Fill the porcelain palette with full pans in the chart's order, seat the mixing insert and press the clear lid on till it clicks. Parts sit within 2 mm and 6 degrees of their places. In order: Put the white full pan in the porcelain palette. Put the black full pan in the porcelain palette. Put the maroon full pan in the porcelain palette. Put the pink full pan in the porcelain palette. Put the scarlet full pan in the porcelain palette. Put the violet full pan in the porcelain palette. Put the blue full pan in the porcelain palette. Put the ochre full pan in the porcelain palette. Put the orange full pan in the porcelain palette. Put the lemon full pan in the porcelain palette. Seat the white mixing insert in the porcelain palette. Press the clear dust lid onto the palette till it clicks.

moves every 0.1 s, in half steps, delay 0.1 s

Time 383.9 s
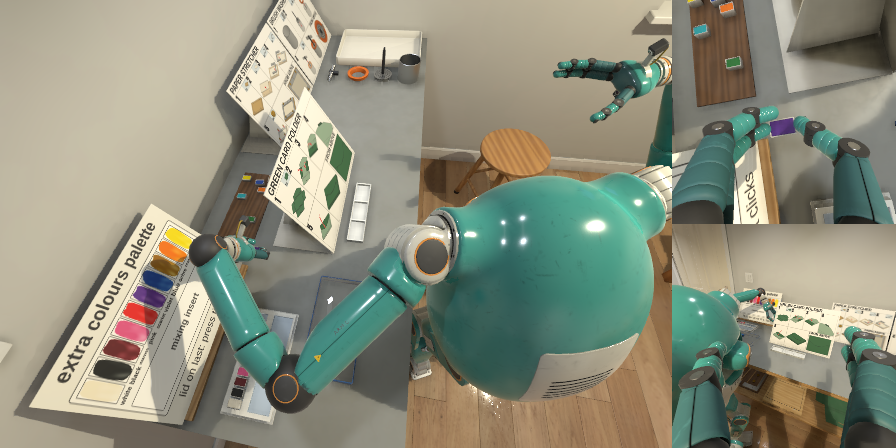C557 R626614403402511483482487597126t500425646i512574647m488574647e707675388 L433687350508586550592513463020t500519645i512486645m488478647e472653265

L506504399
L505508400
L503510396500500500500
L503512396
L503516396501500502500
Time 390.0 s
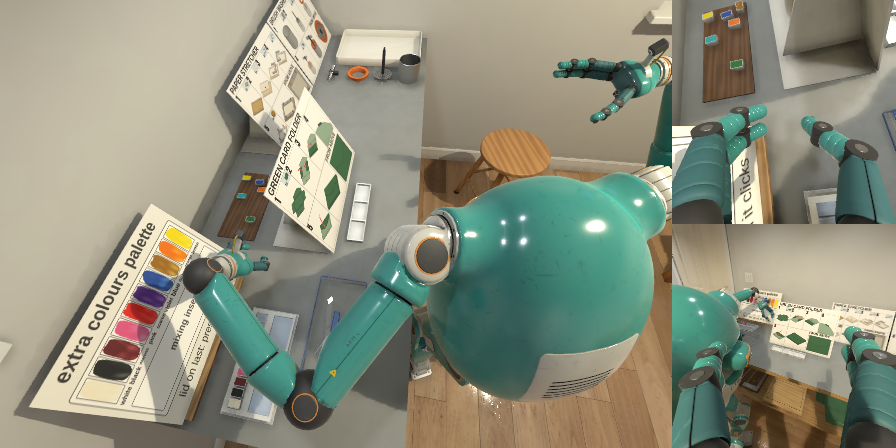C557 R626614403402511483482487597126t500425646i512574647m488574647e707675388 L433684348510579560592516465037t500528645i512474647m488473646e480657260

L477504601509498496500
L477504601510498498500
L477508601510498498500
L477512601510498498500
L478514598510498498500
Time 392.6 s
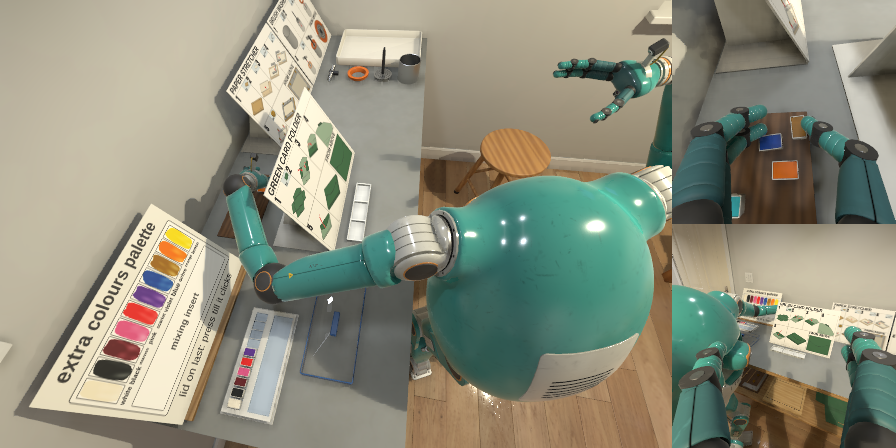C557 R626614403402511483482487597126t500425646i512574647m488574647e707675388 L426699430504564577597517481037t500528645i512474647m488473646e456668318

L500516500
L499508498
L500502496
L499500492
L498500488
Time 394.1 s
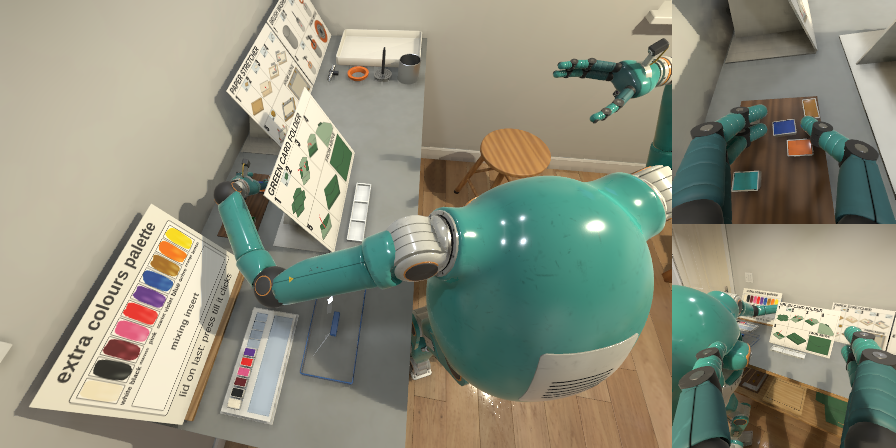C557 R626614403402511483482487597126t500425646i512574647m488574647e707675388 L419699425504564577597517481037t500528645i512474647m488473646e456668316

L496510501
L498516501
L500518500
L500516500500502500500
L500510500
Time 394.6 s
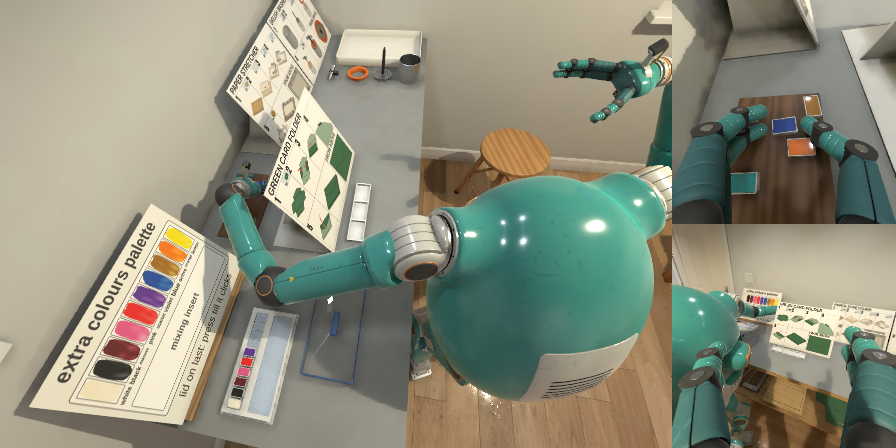C557 R626614403402511483482487597126t500425646i512574647m488574647e707675388 L419702425504564577597517481037t500528645i512474647m488473646e456669316

hold
hold
Lt500496500i500504500m500504500
Li500505500
Lt500495500i500505500m500505500
Lt500495500i500505500m500504500
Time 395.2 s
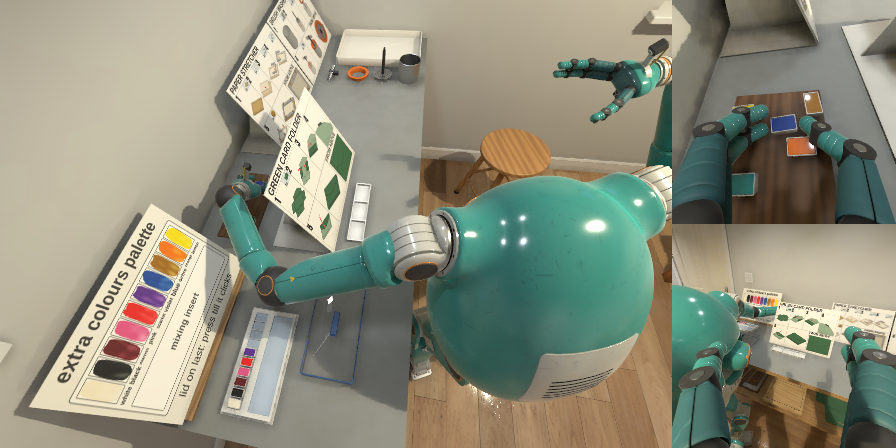C557 R626614403402511483482487597126t500425646i512574647m488574647e707675388 L419704425505564577596517480032t500525645i512476647m488476646e457670317

Lt500496500i500504500m500504500
Lt500499500i500501500m500501500
Lt500497499i500502499m500503499
Lt500494497i500504498m500505498
Lt500492497i500505498m500506498
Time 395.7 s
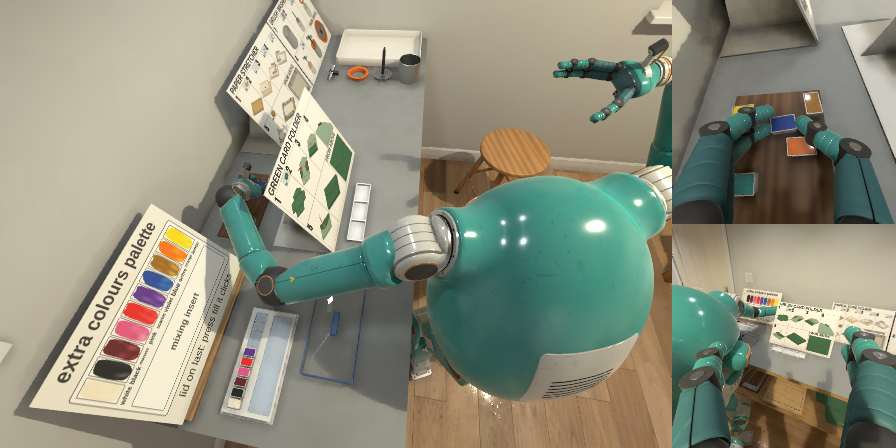C557 R626614403402511483482487597126t500425646i512574647m488574647e707675388 L419703425505564577596517480025t500522645i512481646m488478647e457670317

Li500505499m500507498
Lm500508498
hold
Lt500494499m500509498
hold
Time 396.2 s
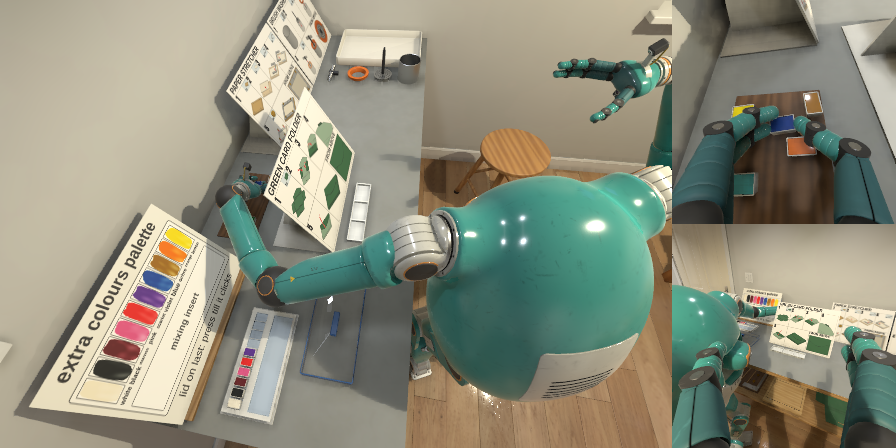C557 R626614403402511483482487597126t500425646i512574647m488574647e707675388 L419703425505564577596517480020t500519644i512486645m488478646e457670317

L499494498
L500486496
L502472482500502500500t500493498i500501500m500510498
L500460466500504500500
L502454444500506500500e495472448
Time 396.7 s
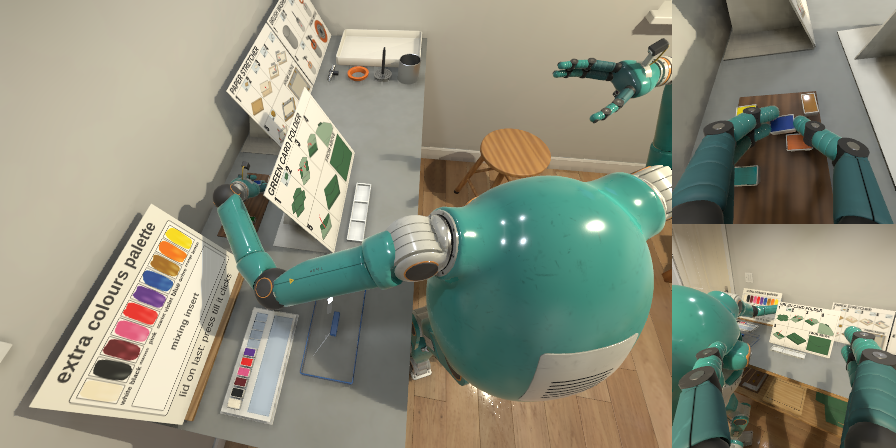C557 R626614403402511483482487597126t500425646i512574647m488574647e707675388 L419699422505564577596517479019t500519645i512487645m488478647e456668315

L506454425500506500500e501472431
L508456409500506500500
L513460399500506500500t500495498m500509497
L517468393500506500500t500496499
L521472391500506500500i500499501m500508498
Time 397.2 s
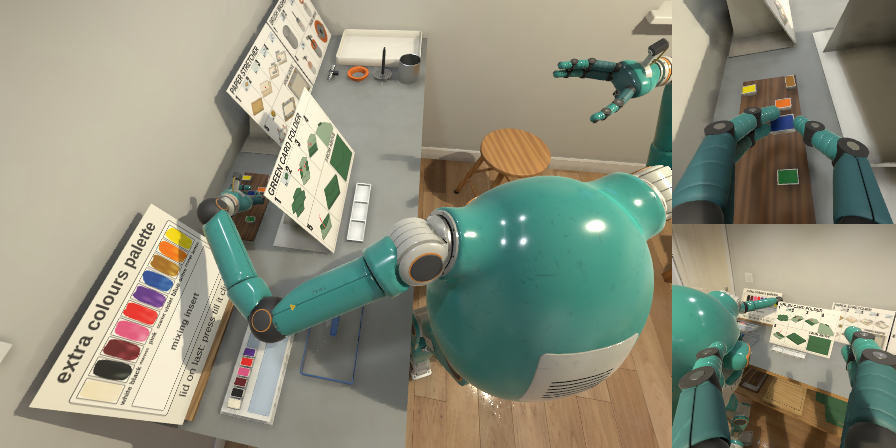C557 R626614403402511483482487597126t500425646i512574647m488574647e707675388 L422688399509564576595518474019t500519645i512487645m488478647e458662296

L523480393m500509498
L524484390500502500500
L526488389501502502500m500508498
L527494391t500496499i500499500m500507498
L527498391t500497499m500506498
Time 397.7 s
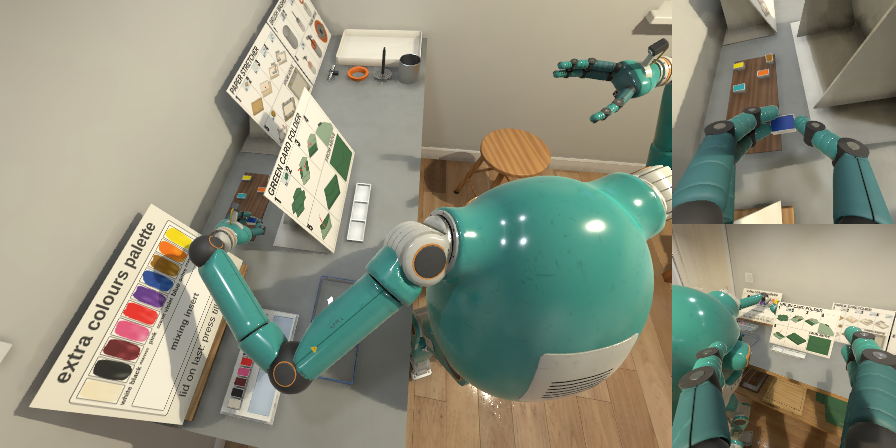C557 R626614403402511483482487597126t500425646i512574647m488574647e707675388 L428683370510564576594519472020t500520645i512486646m488479647e470663273

L526502389i500498500
L524506390500502500500t500498499m500505498
L523510391t500497499
L519514392t500495499i500501500m500507498
L514516392500500500500t500492498i500503499m500509498
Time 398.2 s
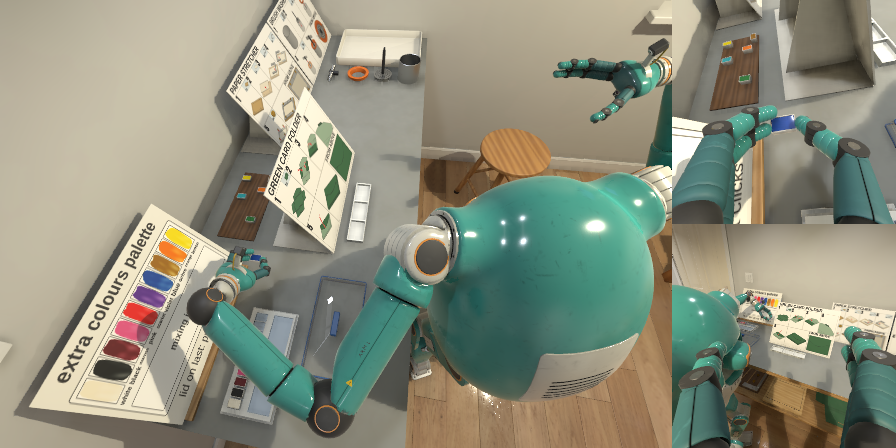C557 R626614403402511483482487597126t500425646i512574647m488574647e707675388 L435684340510564576594520471022t500521646i512485646m488479647e488665257

L508518392t500491497i500504499m500509497
L504522392500502500500
L499528391500502500500t500494498i500501500m500509498
L496530394t500496499i500499500m500508498
L494532406m500507498
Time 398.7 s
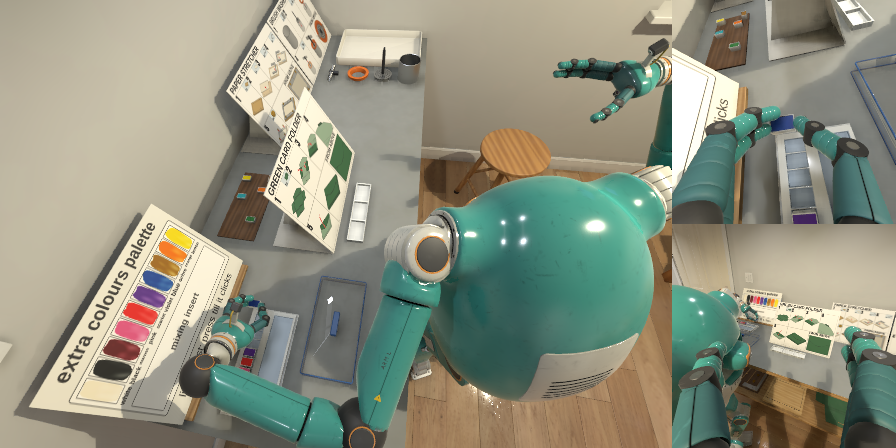C557 R626614403402511483482487597126t500425646i512574647m488574647e707675388 L436690310510564576594520471019t500519645i512488645m488478647e502665249

L493532419t500497499i500498501
L492530441t500497499i500498501
L492528458m500506498
L496522478t500497499
L498514490501500502500
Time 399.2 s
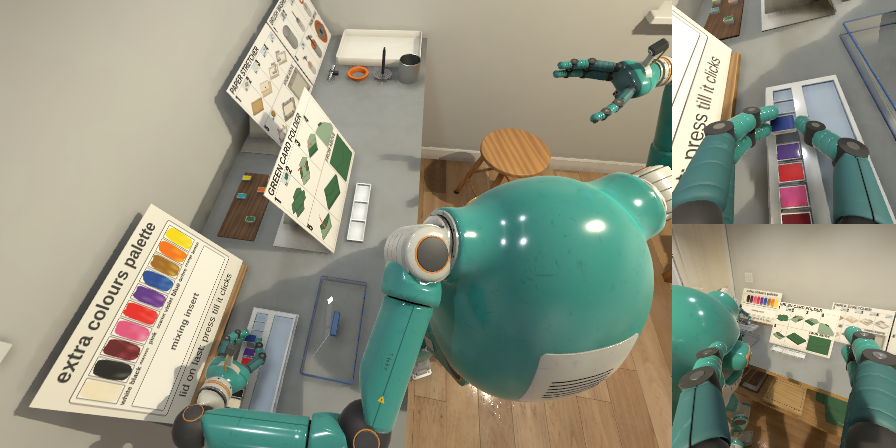C557 R626614403402511483482487597126t500425646i512574647m488574647e707675388 L434698293510564576593520471021t500520646i512486646m488479647e504665248

L499508498t500496499m500507498
L500502500498500501500t500495499
hold
hold
L500508500500502500500t500496499m500506499
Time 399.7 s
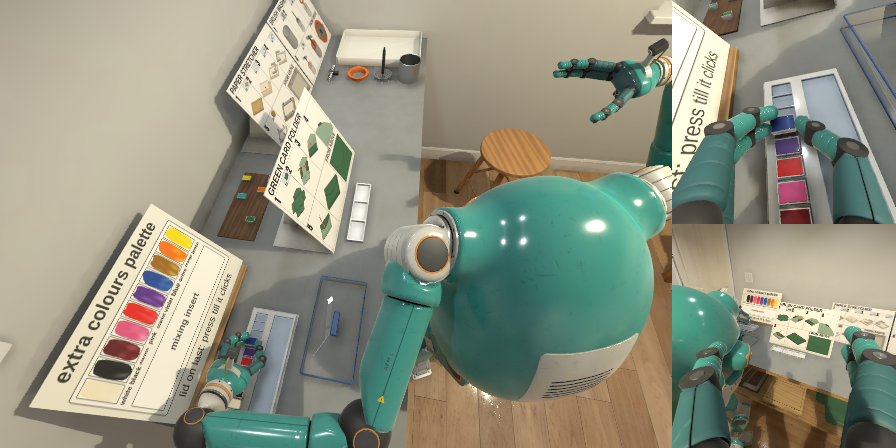C557 R626614403402511483482487597126t500425646i512574647m488574647e707675388 L434700292510564576593521471021t500520646i512486646m488479647e504666248

L500514500499504498500t500497499i500499500
L500512500m500505499
L500508500t500498499i500498500
L502508499m500504499
L500506500
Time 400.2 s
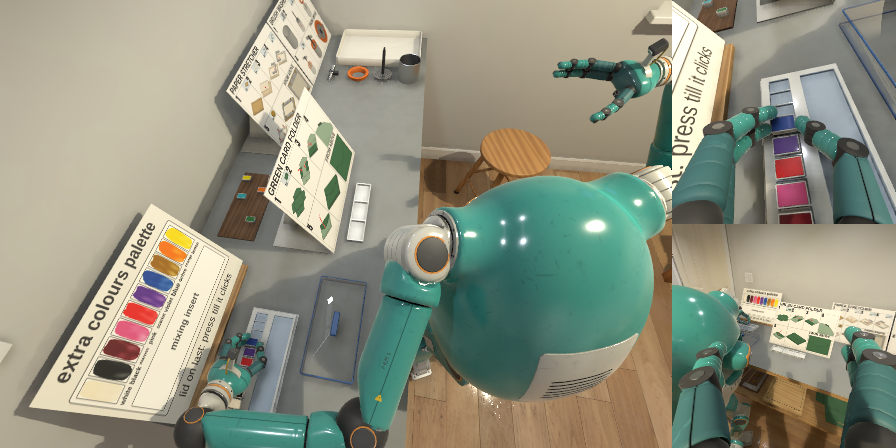C557 R626614403402511483482487597126t500425646i512574647m488574647e707675388 L434703292512564576593520469022t500521646i512484646m488479647e503666249

L500504500t500496499i500501500m500506498
Lt500493498i500503499m500508498
Lt500492497i500504499m500509497
hold
Lt500495498m500507498
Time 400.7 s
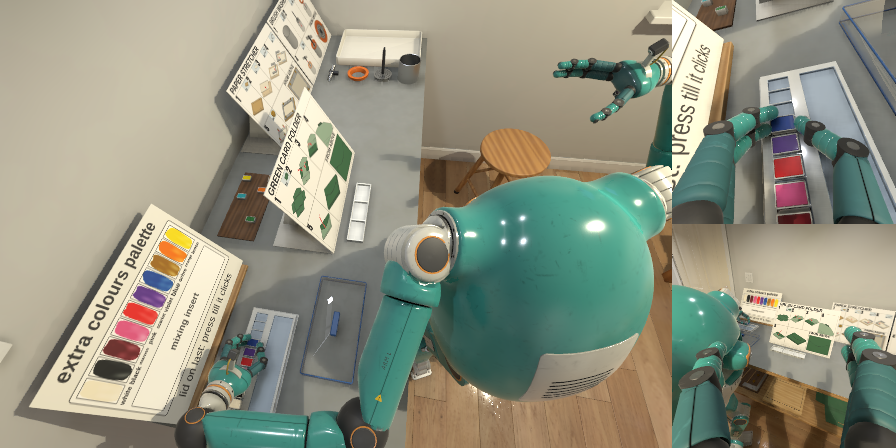C557 R626614403402511483482487597126t500425646i512574647m488574647e707675388 L434703292512565576593520469020t500519645i512486645m488479647e503667249

Lt500499500i500499500m500502499
Lt500501500i500497500m500499500
Lt500503500i500496500m500498500
Lt500504500i500495500m500497500
Lt500504500i500495501m500496500
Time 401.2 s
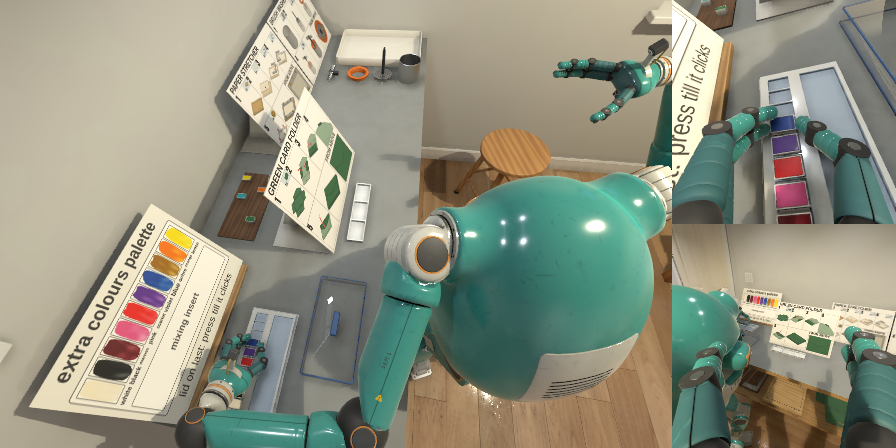C557 R626614403402511483482487597126t500425646i512574647m488574647e707675388 L434703292512564576593520469024t500522645i512485645m488477647e503667249

Lm500498500
Lt500503500
L500500500t500499500i500498501m500505500
L501492504t500497499i500501500m500503499
L502480510500498500500t500493498i500503499m500505498
L505470524500496500500t500491498i500506499m500506498
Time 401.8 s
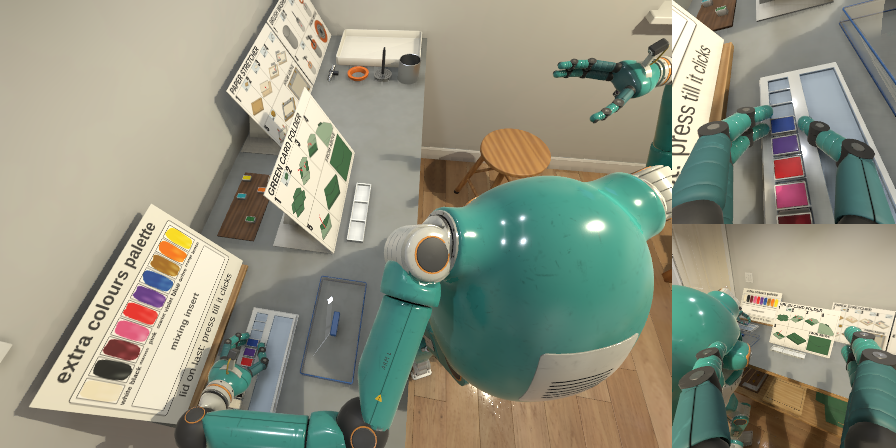C557 R626614403402511483482487597126t500425646i512574647m488574647e707675388 L434702293512564576593520469028t500523645i512480646m488477647e503666249

L511464539500494500500
L511458558501492502500t500502501i500498501m500499501
L513456572499492503500t500506502i500495501m500498501
L509456586500492500500
L506458594502492499500
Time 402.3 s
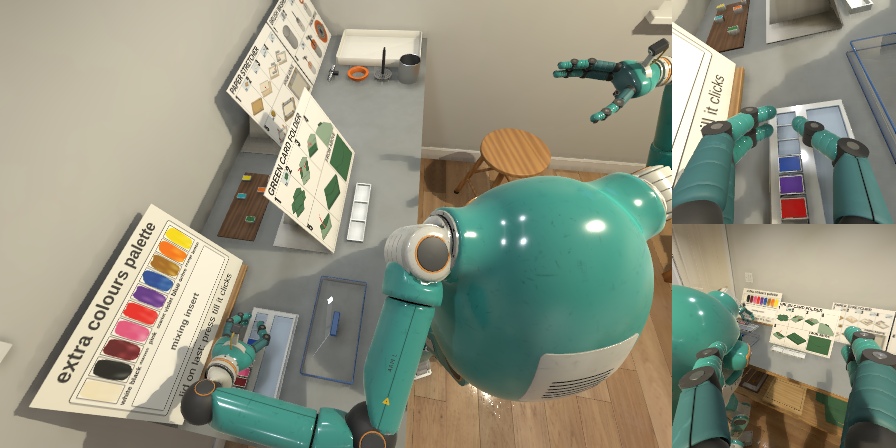C557 R626614403402511483482487597126t500425646i512574647m488574647e707675388 L437692305507565576594521474020t500519644i512483646m488480646e506665247

L501464598504496500500
L497468600
L492472602506502500500
L484476603511504500500
L477480601513508499500
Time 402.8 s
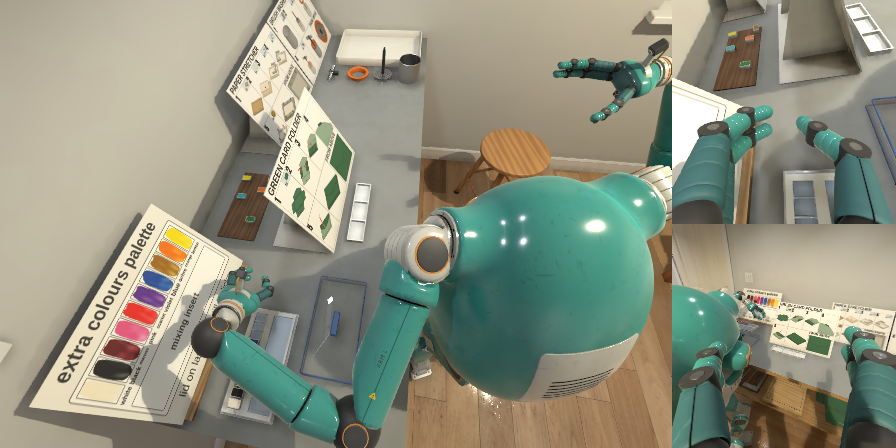C557 R626614403402511483482487597126t500425646i512574647m488574647e707675388 L437683332505563577595521477025t500522645i512480646m488480646e498665251

L472486601513510499500
L470492601513510499500
L468496602513512499500
L470500601510512498500
L475506602508508499500
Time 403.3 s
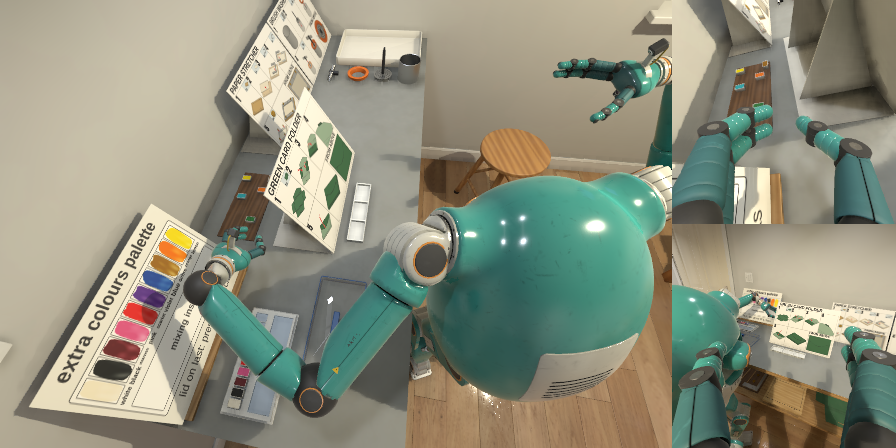C557 R626614403402511483482487597126t500425646i512574647m488574647e707675388 L430679360513554583593523471025t500522645i512480646m488480646e479669266

L480512604504506500500e449502569
L485514602503504501500e455500567
L492518604501502502500e461500566
L497524604499498503500
L501526604495496504500
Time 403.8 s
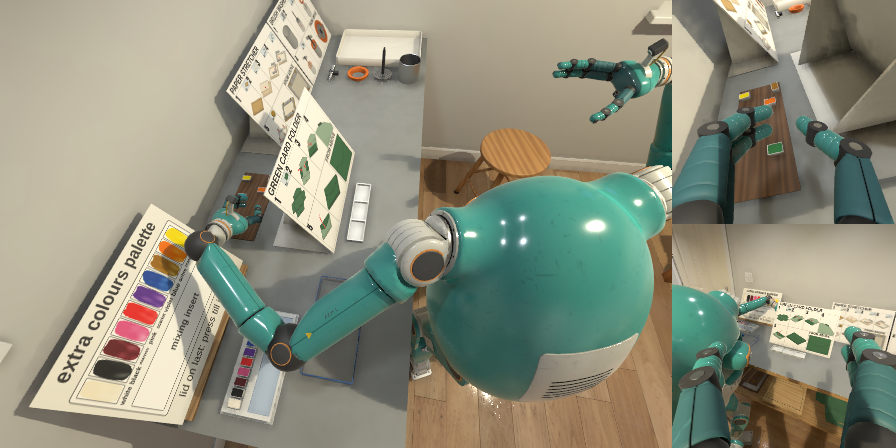C557 R626615403402511483482487597126t500425646i512574647m488574647e707675388 L425682388518550584591524466025t500522645i512480646m488480646e466670286

L506530600491494505500
L511532603490492506500
L514534599489490504500
L515536589489490504500
L514534576489490504500
